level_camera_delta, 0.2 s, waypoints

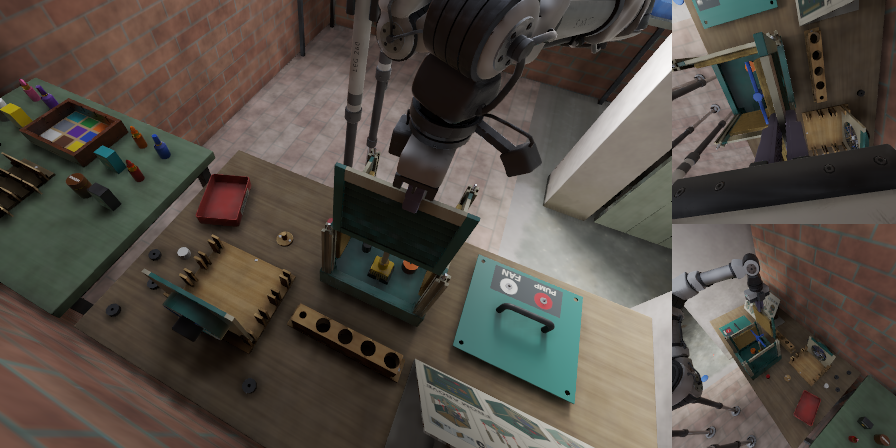R 115 349 269, 0 100 0, -45 0 -90, 7. Base. Camera 748, 3 84 54, 100 -3 0

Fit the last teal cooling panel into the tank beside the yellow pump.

R500504500500500500493 B500500500
